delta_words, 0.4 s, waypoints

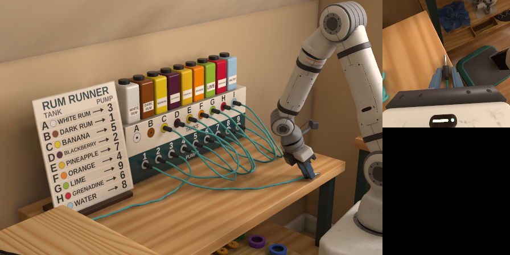R 372 780 1712, 45 87 22, 45 -1 -89, 23. Base. Camera 799, 0 34 94, 100 1 0

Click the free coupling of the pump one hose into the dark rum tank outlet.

R right 0 tipaway 0 close 23 B500500500
